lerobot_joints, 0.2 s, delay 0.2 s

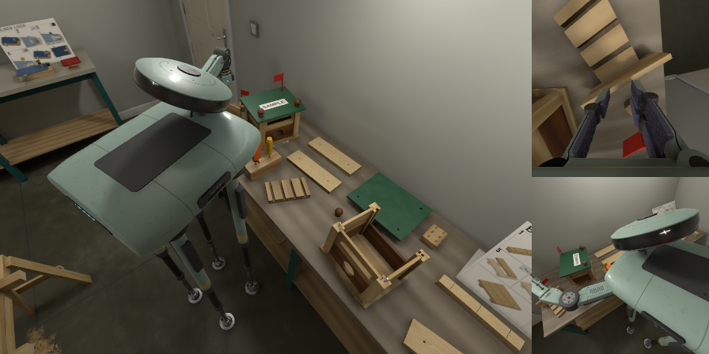R joints -70 102 80 59 -95 -105 44, 714 412 144, 1 0 -100, 56 83 0, 32. Torso joints 615. Base. Camera -258 -508 957, 54 36 -76, 55 -83 0
{"j1.pos": -70.4, "j2.pos": 101.9, "j3.pos": 79.5, "j4.pos": 58.8, "j5.pos": -95.2, "j6.pos": -104.6, "j7.pos": 43.5, "grip.pos": 26, "t1.pos": 614.8, "forward.pos": 0.0, "left.pos": 0.0, "turn_left.pos": 0.0}

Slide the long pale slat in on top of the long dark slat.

{"j1.pos": -70.3, "j2.pos": 101.3, "j3.pos": 79.3, "j4.pos": 59.2, "j5.pos": -94.4, "j6.pos": -104.9, "j7.pos": 70.6, "grip.pos": 26, "t1.pos": 614.9, "forward.pos": 0.0, "left.pos": 0.0, "turn_left.pos": 0.0}
